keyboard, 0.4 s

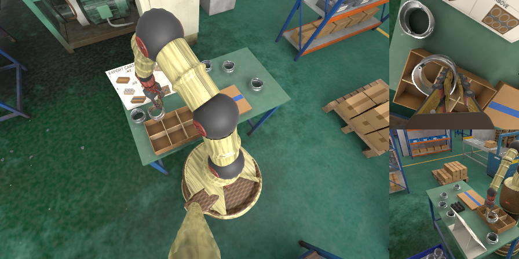R -223 844 529, 7 100 -3, 58 -2 82, 15. Base. Camera 1020, 0 92 39, 100 0 0

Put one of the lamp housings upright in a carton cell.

> a31 f17 s52 k1 q12 l1 x15
